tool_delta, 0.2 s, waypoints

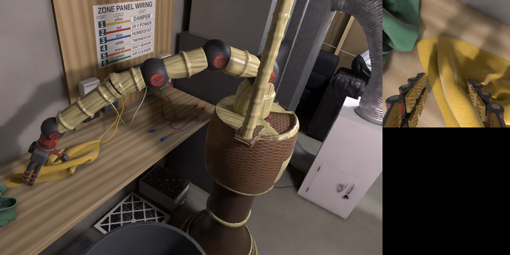R -555 846 761, -46 89 0, 1 0 100, 65. Base. Camera 1738, 7 58 82, 99 -12 0

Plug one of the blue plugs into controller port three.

R502500496500500501500 B501500500
